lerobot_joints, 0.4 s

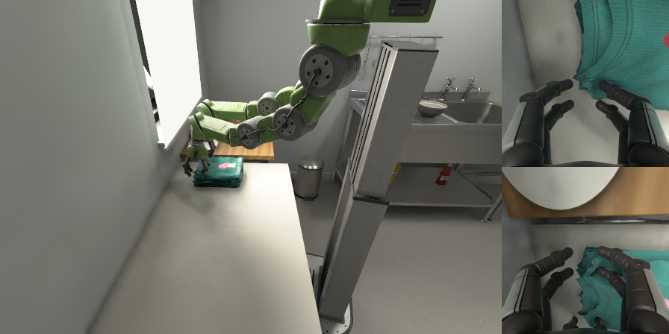R joints 0 23 29 36 154 94 -43, 647 -185 78, 16 4 -99, -95 -25 -16, 35, tips 18 -26 146, 18 25 147, -18 28 146, -18 -28 147. L joints -25 27 22 39 23 -97 70, 605 -14 77, 16 4 -99, -95 -25 -16, 37, tips 19 27 147, 18 -27 147, -18 -26 146, -18 25 147. Torso joints 821. Base. Camera 97 839 711, 23 -82 -53, -96 -27 1
{"right_j1.pos": -0.4, "right_j2.pos": 23.4, "right_j3.pos": 28.6, "right_j4.pos": 35.6, "right_j5.pos": 154.2, "right_j6.pos": 93.7, "right_j7.pos": -42.8, "right_grip.pos": 28, "right_thumb_x.pos": 18.1, "right_thumb_y.pos": -25.6, "right_thumb_z.pos": 146.3, "right_index_x.pos": 18.4, "right_index_y.pos": 25.2, "right_index_z.pos": 146.5, "right_middle_x.pos": -18.4, "right_middle_y.pos": 27.7, "right_middle_z.pos": 146.4, "right_ring_x.pos": -18.4, "right_ring_y.pos": -27.7, "right_ring_z.pos": 146.5, "left_j1.pos": -24.7, "left_j2.pos": 26.9, "left_j3.pos": 22.2, "left_j4.pos": 38.8, "left_j5.pos": 23.3, "left_j6.pos": -96.7, "left_j7.pos": 69.5, "left_grip.pos": 30, "left_thumb_x.pos": 18.5, "left_thumb_y.pos": 26.9, "left_thumb_z.pos": 146.9, "left_index_x.pos": 18.4, "left_index_y.pos": -26.5, "left_index_z.pos": 146.6, "left_middle_x.pos": -18.4, "left_middle_y.pos": -25.5, "left_middle_z.pos": 146.5, "left_ring_x.pos": -18.4, "left_ring_y.pos": 25.0, "left_ring_z.pos": 146.7, "t1.pos": 820.5, "forward.pos": 0.0, "left.pos": 0.0, "turn_left.pos": 0.0}

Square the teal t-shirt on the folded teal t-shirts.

{"right_j1.pos": -0.4, "right_j2.pos": 23.7, "right_j3.pos": 28.5, "right_j4.pos": 35.3, "right_j5.pos": 154.1, "right_j6.pos": 93.8, "right_j7.pos": -42.8, "right_grip.pos": 29, "right_thumb_x.pos": 18.1, "right_thumb_y.pos": -26.1, "right_thumb_z.pos": 146.0, "right_index_x.pos": 18.4, "right_index_y.pos": 26.2, "right_index_z.pos": 147.0, "right_middle_x.pos": -18.4, "right_middle_y.pos": 27.3, "right_middle_z.pos": 146.6, "right_ring_x.pos": -18.4, "right_ring_y.pos": -26.6, "right_ring_z.pos": 146.5, "left_j1.pos": -24.5, "left_j2.pos": 27.3, "left_j3.pos": 22.1, "left_j4.pos": 38.5, "left_j5.pos": 23.3, "left_j6.pos": -96.7, "left_j7.pos": 69.4, "left_grip.pos": 30, "left_thumb_x.pos": 18.5, "left_thumb_y.pos": 27.3, "left_thumb_z.pos": 147.2, "left_index_x.pos": 18.4, "left_index_y.pos": -26.9, "left_index_z.pos": 146.6, "left_middle_x.pos": -18.4, "left_middle_y.pos": -26.8, "left_middle_z.pos": 146.6, "left_ring_x.pos": -18.4, "left_ring_y.pos": 26.2, "left_ring_z.pos": 146.9, "t1.pos": 820.6, "forward.pos": -0.2, "left.pos": 0.2, "turn_left.pos": 0.0}
